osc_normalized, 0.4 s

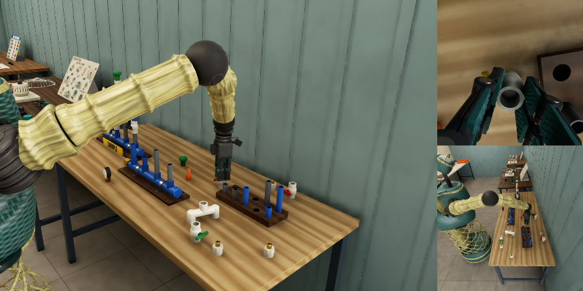R 836 -262 62, 1 0 -100, -60 -80 0, 26. Base. Camera -257 -1084 720, 74 57 -36, 62 -78 3

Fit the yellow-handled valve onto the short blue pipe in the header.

[0.019, 0.251, 0.245, -0.010, -0.002, 0.363, 1.00, 0.000, 0.000, 0.000]
